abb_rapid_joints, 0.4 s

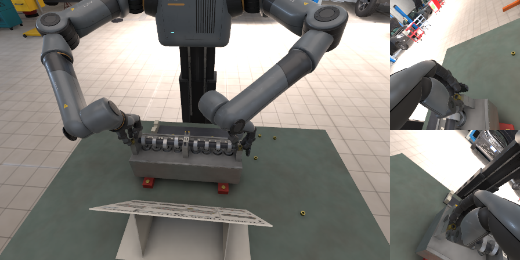R joints 61 54 -80 77 -74 96 34, 450 -199 198, 1 2 -100, -100 3 -1, 18, tips 17 29 124, 25 64 125, 6 64 125, -13 40 66. L joints 71 49 -90 87 -98 103 -4, 451 194 195, -1 1 -100, 53 -85 -1, 19, tips 17 -29 124, 25 -64 124, 6 -64 124, -13 -40 66. Torso joints 830. Base. Camera 912 87 704, -72 -8 -69, -9 100 -2
T_ROB_R: MoveAbsJ [61.3,54.3,-80.2,77.0,-74.3,96.0,33.9], vmax, fine, tool0;
T_ROB_R: g_MoveTo 18.4;
T_ROB_R: Set_thumb [17.3,29.2,123.7];
T_ROB_R: Set_index [25.1,64.1,124.6];
T_ROB_R: Set_middle [5.6,64.1,124.8];
T_ROB_R: Set_ring [-13.1,40.4,66.3];
T_ROB_L: MoveAbsJ [71.3,48.7,-89.9,87.3,-98.0,102.8,-3.8], vmax, fine, tool0;
T_ROB_L: g_MoveTo 18.9;
T_ROB_L: Set_thumb [16.6,-29.0,123.6];
T_ROB_L: Set_index [25.1,-64.2,124.4];
T_ROB_L: Set_middle [5.6,-64.5,124.3];
T_ROB_L: Set_ring [-13.1,-39.8,66.5];
Set_torso [829.5];
Set_base [0.0,0.0,0.0];

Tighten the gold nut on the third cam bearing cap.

T_ROB_R: MoveAbsJ [70.0,50.0,-88.3,85.6,-93.9,102.3,2.6], vmax, fine, tool0;
T_ROB_R: g_MoveTo 18.9;
T_ROB_R: Set_index [24.9,64.1,124.6];
T_ROB_R: Set_middle [5.6,63.7,123.9];
T_ROB_R: Set_ring [-13.4,40.8,66.1];
T_ROB_L: MoveAbsJ [71.3,48.7,-90.0,87.5,-98.0,102.8,-3.8], vmax, fine, tool0;
T_ROB_L: g_MoveTo 18.7;
T_ROB_L: Set_thumb [16.5,-29.1,123.6];
T_ROB_L: Set_index [24.6,-64.3,124.4];
T_ROB_L: Set_ring [-13.2,-39.8,66.6];
